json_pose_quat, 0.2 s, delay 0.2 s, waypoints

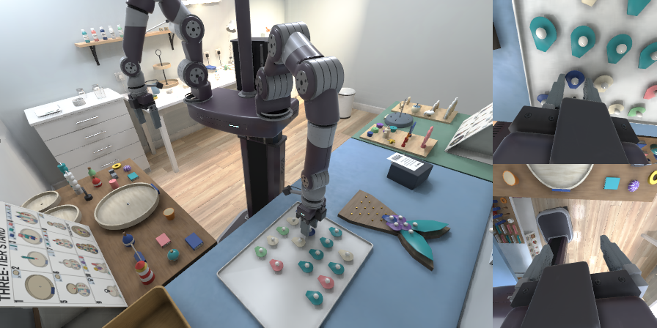R 260 -288 1099, 0 0 -100, 0 -100 0, 94. L 228 412 829, 0 0 -100, 97 -23 0, 38. Base. Camera 753 564 1489, -65 -49 -58, -55 83 -8
{"right": {"position": [0.260, -0.288, 1.099], "rotation": [0.000, -1.000, 0.000, 0.001], "gripper": 0.094}, "left": {"position": [0.228, 0.412, 0.829], "rotation": [0.001, -0.784, -0.621, -0.002], "gripper": 0.038}, "base": [0.000, 0.000, 0.000]}

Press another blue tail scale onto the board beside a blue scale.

{"right": {"position": [0.259, -0.288, 1.100]}, "left": {"position": [0.228, 0.412, 0.830], "rotation": [0.000, -0.782, -0.623, -0.004], "gripper": 0.000}, "base": [0.000, 0.000, -0.001]}
